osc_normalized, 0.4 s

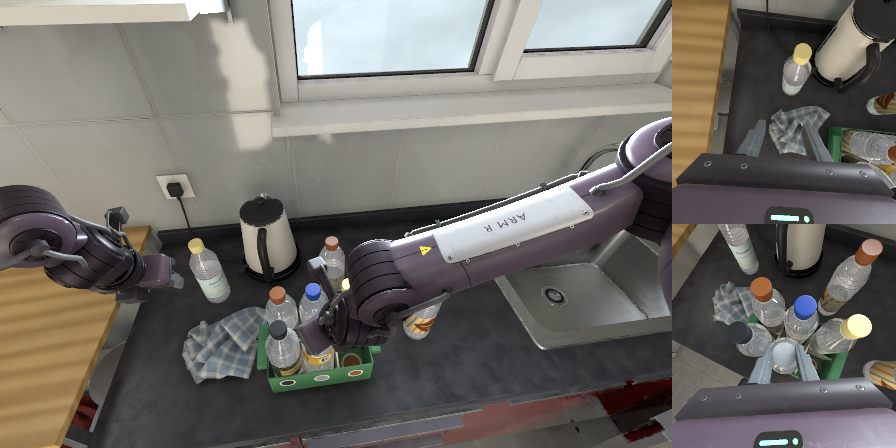R 417 37 1001, 41 31 -86, 60 -80 0, 31. L 479 341 1041, 42 6 -91, 16 -99 0, 52. Base. Head 0 44. Camera 139 2 1531, 72 0 -69, 0 -100 0

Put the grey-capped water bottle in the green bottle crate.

[0.002, 0.000, -0.003, 0.000, 0.000, 0.000, 0.11, -0.002, 0.000, 0.001, 0.000, 0.000, 0.000, 0.06, 0.000, 0.000, 0.000, 0.000, 0.000]
